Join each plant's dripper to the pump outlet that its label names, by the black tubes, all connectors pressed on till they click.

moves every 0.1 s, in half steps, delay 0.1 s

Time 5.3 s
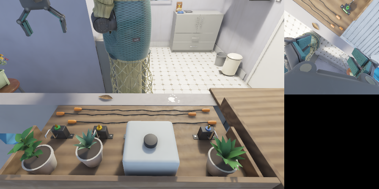C539 R405539396500600500406500467112e464442493

hold
Re486494506
Re464484514
Re450478520
R500498502e458482516
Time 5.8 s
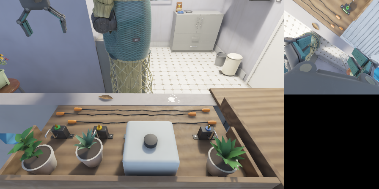C539 R405539395500600500406500467112e458439496

Re478492508
hold
hold
hold
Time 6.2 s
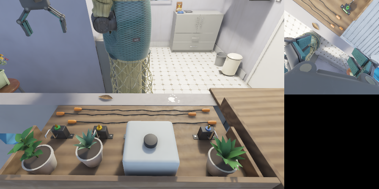C539 R405539395500600500406500467112e455438497

hold
B500500503
B500500515
B500500532
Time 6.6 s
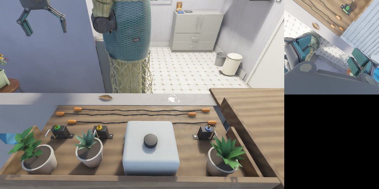C539 R407539394500600500406500465112e456438496

R506500500 B500500547
R508500498 B500500558
B500500564
B500500566
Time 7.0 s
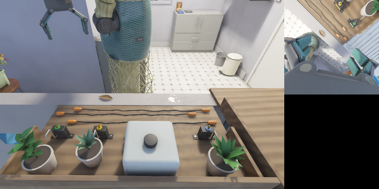C539 R438539386500600500413500450112e468439495

B500500563
B500500553
B500500539
B500500522
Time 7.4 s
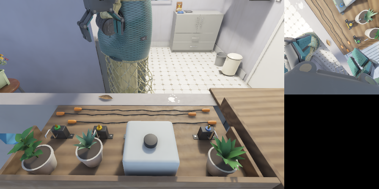C539 R467539384500600500422499437112e480439496

R495500502
R493500502
hold
hold
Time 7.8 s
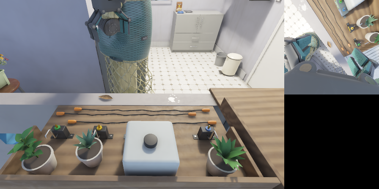C539 R469539384500600500423500436112e481438496

hold
hold
R496504500501500503500
R490512503504498506500e496502488
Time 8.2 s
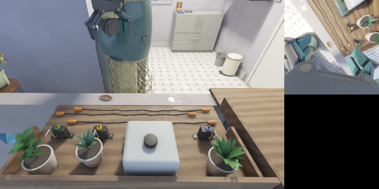C539 R468539384499600500423499436112e481439496

R486522503508496507500e491500479
R477532504511496511500e490502470
R468540505513494516500e490504464
R463546507514490518500e488506459
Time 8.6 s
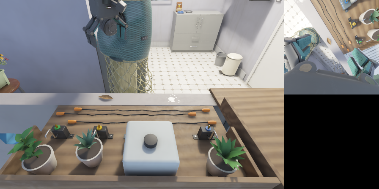C539 R463546385491599508426498433112e479439490

R457550507517490522500e484508451
R451554505519488524500e484512442
R447556503520486527500e481514437
R444558502521484529500e480516435
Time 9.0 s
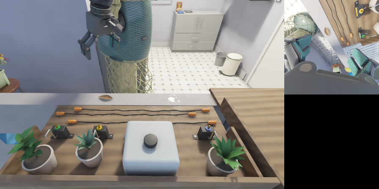C539 R453558386472594519433496426112e475441478

R442558501521482529500e479520432
R439556496519478529500e475524431
R439554492518476531500e475526431
R440554488516476530500e474530428
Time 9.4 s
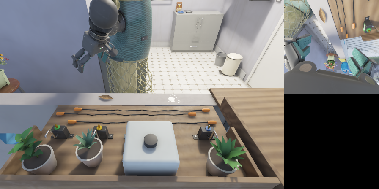C539 R439571385449582527446494416112e469446462

R444552483515474527500e473532430
R448550480516474525500e473532432
R451550477512472524500e472534434
R459548474511472521500e472534440
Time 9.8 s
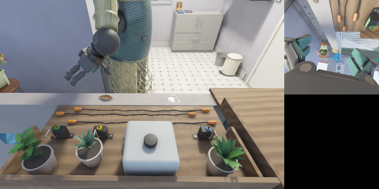C539 R428582380430567523465496406112e462453447

R465544474507474520500e472536444
R468542473506474517500e474534450
R474540473506476513500e477532455
R480536475504478512500e477530459
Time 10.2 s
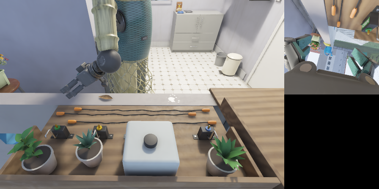C539 R420592374418556513483498401112e456461436

R485532477503480510500e479526466
R488528480502484507500e483522472
R490520486502486505500e486518480
R495514490500490504500e489512485
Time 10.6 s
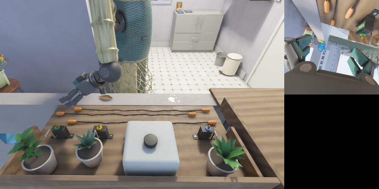C539 R417598370414551503496500400112e452466429

R498510495499494502500e493508491
hold
hold
hold
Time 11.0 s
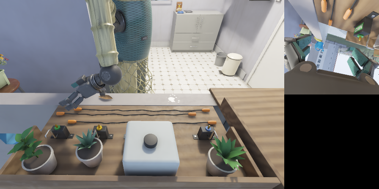C539 R417599369414550501499500400112e451467428

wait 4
R502498501
hold
R502498501
hold
hold
R500502500500500500460
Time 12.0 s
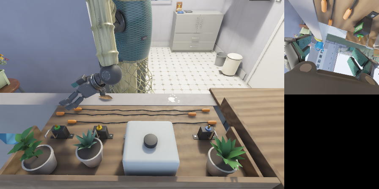C539 R417599369414550501499500400112e452467428

R499506497500500500460
R498514495500500500460
R497522490500500500460
R495532485500498500470
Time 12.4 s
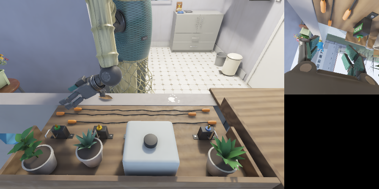C539 R417601368414550501499500400065e452469426

R494540483e503532471
R494542483e500536468
R494542483500500500500e503536469
R495538485e506534474
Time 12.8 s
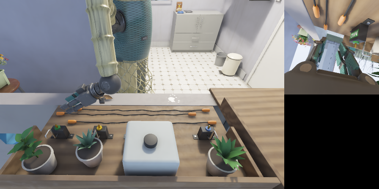C539 R415610364413550501499500400040e453477419

R496532488e504528478
R497522490e502522484
R498516493e501516487
R500510496e501510492
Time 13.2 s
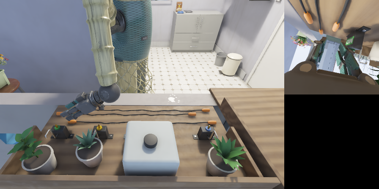C539 R414617361413550501499500400040e454482416

R501504498e500506496
hold
hold
hold
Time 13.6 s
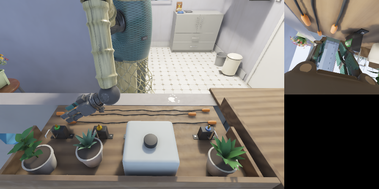C539 R414618360413550501499500400040e454482415

R500500500
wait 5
R499504504502500501486
R495510507
R492526510
R492538510
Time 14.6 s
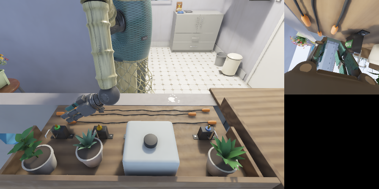C539 R413620361413550501499501400026e454484414

R495540507e507530481
R499534504e505526482
R499524502e502518488
R501512503e500510494
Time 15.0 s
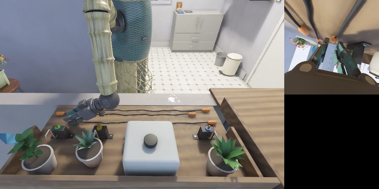C539 R412628362413550501499501400026e456490410

R501504503e499504497
hold
R501500503500500500500
R501500503500500500474
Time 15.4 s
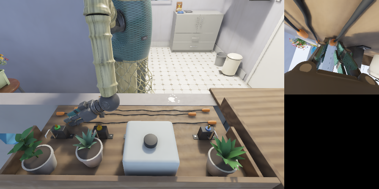C539 R412629362413550501499500400026e456490410

hold
R499500502
hold
hold
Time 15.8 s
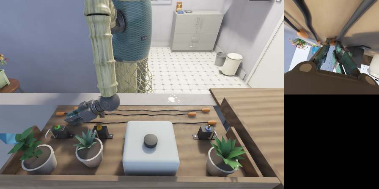C539 R412629362413550501499500400017e456490410

hold
R499492502
R500482500
R503460499
R506440500496502499500e482456530
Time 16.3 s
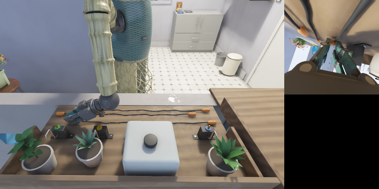C539 R412625362413550501499501400017e455487412

R511422498488510491500e461436541
R515412495481520482500e444426551
R520414493476526474500e434428556
R527422491471532470500e429436556
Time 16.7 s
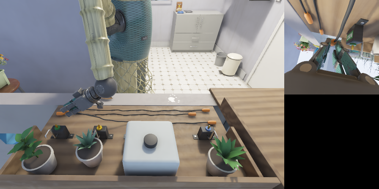C539 R416608361421561504486488402017e444472423

R533430487467534468500e432444553
R537438486465534467500e436452550
R542448486465534467500e442460546
R544458487466536466500e446468541
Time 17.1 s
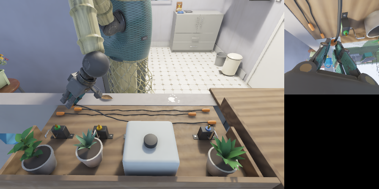C539 R424594358439579504457471414017e430461434

R548468486464536465500e451474539
R551478485464536465500
R551488485463536462500
R550498487463536462500
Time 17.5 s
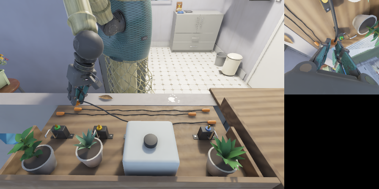C539 R434589354462592494428467439017e422456442

R547508488463538462500
R543514489463536462500
R538522489460536463500e516484521
R533528491460536463500e543484516
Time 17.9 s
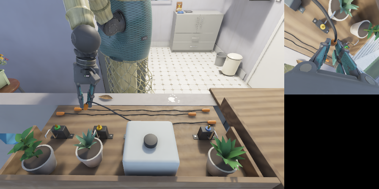C539 R443592351484595474407477471017e422452447

R528532494462536464500e577486510
R524536494466534466500e607492500
R517538494475524475500
R511536494484514485500
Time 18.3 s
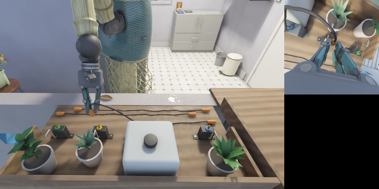C539 R449599349498589454400497498017e442451447

R504532495492508493500
R501524498
R500514500
R502506501
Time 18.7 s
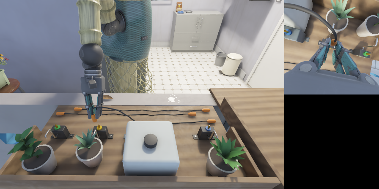C539 R449605348499587451400500501017e450454444

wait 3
R499500502
hold
R499500502
R499500502
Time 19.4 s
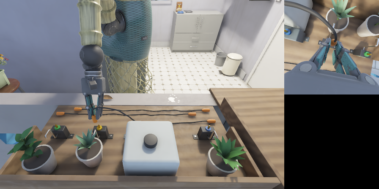C539 R449605349499587451400500501017e451454443

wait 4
R499498502498500499500
hold
R502500501
hold
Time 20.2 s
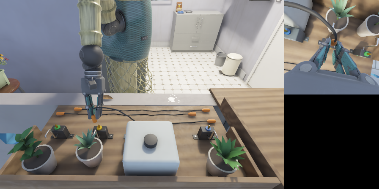C539 R449605349499587450400500501017e452454443

hold
hold
hold
R502496501
hold
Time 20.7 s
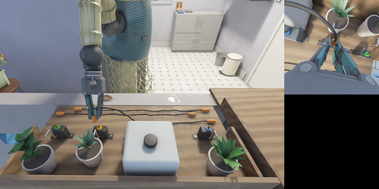C539 R449605349499587450400500501017e452454443

hold
hold
R505502498
R510506497
R512508496
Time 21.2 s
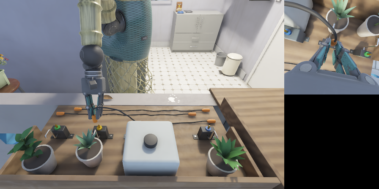C539 R450605348499587450400500501017e453455443

R511510498
R509512499
R504514500
R502514501
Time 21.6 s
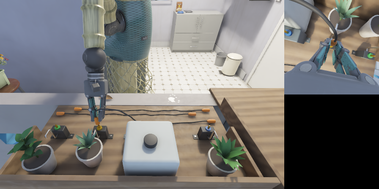C539 R452608348499587450400500501017e456457441

R500514500
R499512502
R501508503
hold
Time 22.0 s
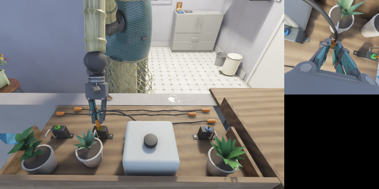C539 R452611348499587450400500501017e458458439

hold
R500500500
hold
hold
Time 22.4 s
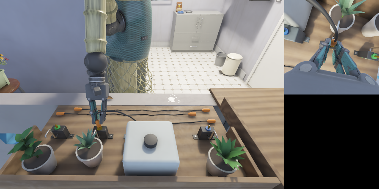C539 R452611348499587450400500501017e458458439

hold
R500508500
R500516500502500501500
R500524500504500500500
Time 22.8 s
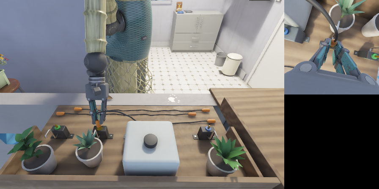C539 R452612348499587450400500501017e459459438

R501528498506500500500
R501530498506498500500
R501534498509498499500
R501532498509500499500
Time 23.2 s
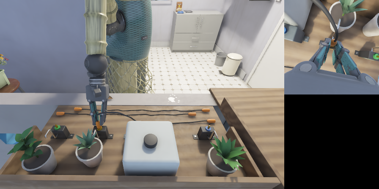C539 R452614348499587451400500501017e458461436

R503526499
hold
R501526498
R503526499
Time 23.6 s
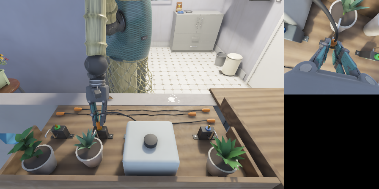C539 R452614348499587451400500501017e459461436

R503524499
R503518499506500500500
R503512499504500500500
R503506499502500501500
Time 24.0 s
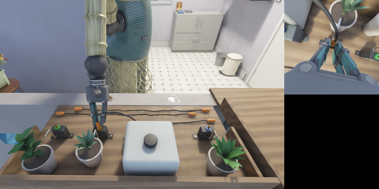C539 R452614348499587451400500501017e459460437

R500500500500500500500
R502498501
R502496501
R502496501498500499500
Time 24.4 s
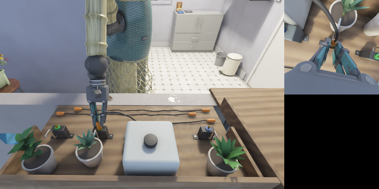C539 R452614348499587451400500501017e459460437

hold
hold
R501498503500500500500
hold
hold
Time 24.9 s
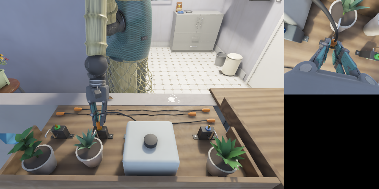C539 R452614348499587451400500501017e459460437

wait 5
R501498503500500500515
hold
hold
R500500500
